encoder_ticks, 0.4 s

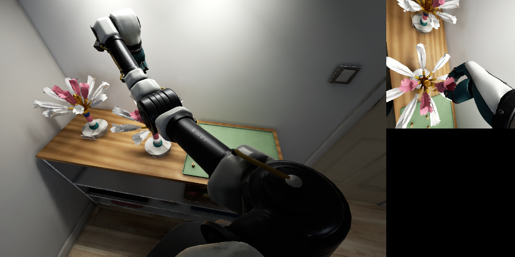R joints 75 9 46 -5 -105 -3, 623 -348 1198, -38 -8 -92, 92 -18 -36, 17, tips 14 29 124, 24 63 125, 6 59 125, -10 43 56, -22 42 51. Torso joints 448. Base. Head -46 46. Camera 50 -61 1552, 48 -50 -72, -72 -70 0
2901,2147,2567,1986,857,2009,17,14,29,124,24,63,125,6,59,125,-10,43,56,-22,42,51,448,0,0,2048,1528,2570

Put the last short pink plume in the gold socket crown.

2952,2109,2375,1875,995,2157,2,15,41,121,22,55,123,6,55,123,-10,43,56,-21,41,51,448,0,0,2048,1528,2570
